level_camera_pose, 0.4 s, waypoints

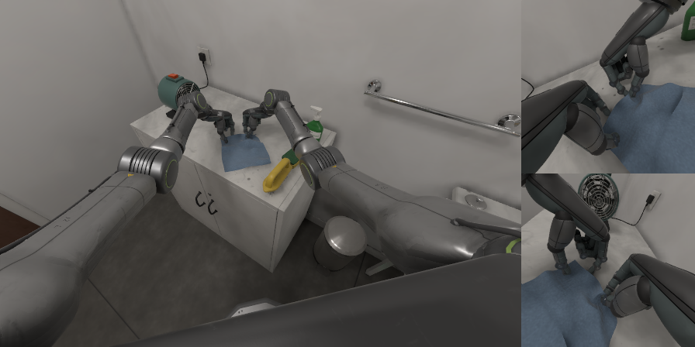R -59 595 730, -20 97 -13, -54 0 84, 0, tips 19 51 146, 20 63 147, 8 53 74, -12 51 67, -26 50 61. L -147 592 714, 15 99 -8, -38 -2 -93, 24, tips 18 -27 148, 19 -85 149, 7 -52 88, -12 -48 78, -26 -46 71. Camera 611, 0 77 64, 100 0 0
R485649433480597487446500584000t500500500i500500500m500500500r500500500l500500500 L463648428515599492462498407024t500500500i500500500m500500500r500500500l500500500

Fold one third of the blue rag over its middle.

R485645433t504533483i506468482m500499501l501499501 L463648428515599492462498407026t500501500i500499500r500500501
